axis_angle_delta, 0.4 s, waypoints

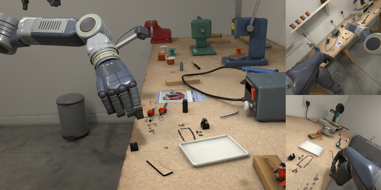R 428 -654 49, 11 -31 -94, -48 -85 22, 0, tips 18 40 106, 20 52 108, 6 44 68, -10 42 60, -21 40 54. L 485 -81 281, -3 -9 -100, -51 86 -6, 96, tips 15 12 123, 21 -106 124, 4 -106 125, -13 -107 122, -28 -104 102. Camera 106 -1069 298, 59 73 -35, 76 -65 -7

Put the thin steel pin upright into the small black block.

right position: -1.2 -0.5 0.7; rotation: -0.02 0.79 0.61 17.0; thumb: 0.0 0.3 -0.1; index: 0.0 -0.3 -0.2; middle: 0.0 0.0 0.0; ring: 0.0 -0.1 -0.1; little: 0.0 0.0 0.0
left position: 0.0 0.0 0.0; rotation: -0.55 -0.80 -0.23 0.1
